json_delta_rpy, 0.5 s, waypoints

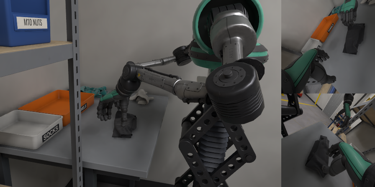R 397 -94 66, 1 17 -99, -9 98 17, 40, tips 15 19 124, 21 74 125, 4 75 125, -13 75 122, -28 77 109. L 348 209 130, 0 2 -100, -86 50 1, 67, tips 15 -6 125, 21 -88 125, 4 -88 126, -13 -89 122, -27 -88 109. Base. Camera 106 942 470, 20 -94 -29, -97 -22 5

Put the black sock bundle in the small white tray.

{"right": {"position": {"x": 15.4, "y": -132.4, "z": 51.6}, "rotation": {"roll": -6.9, "pitch": 0.7, "yaw": -29.6}, "thumb": {"thumb_x": 0.0, "thumb_y": -0.5, "thumb_z": 0.2}, "index": {"index_x": 0.1, "index_y": 0.7, "index_z": 0.2}, "middle": {"middle_x": -0.1, "middle_y": 0.7, "middle_z": -0.2}, "ring": {"ring_x": -0.2, "ring_y": 0.1, "ring_z": 0.0}, "little": {"little_x": 0.3, "little_y": -0.5, "little_z": 0.1}}, "left": {"position": {"x": 20.7, "y": -115.4, "z": -21.8}, "rotation": {"roll": -0.4, "pitch": 0.3, "yaw": -32.9}, "grip": 0.71, "thumb": {"thumb_x": 0.1, "thumb_y": 0.3, "thumb_z": 0.0}, "index": {"index_x": 0.0, "index_y": -0.2, "index_z": 0.0}, "middle": {"middle_x": 0.0, "middle_y": -0.2, "middle_z": 0.0}, "ring": {"ring_x": 0.0, "ring_y": -0.2, "ring_z": 0.0}, "little": {"little_x": 0.1, "little_y": 0.0, "little_z": 0.0}}}
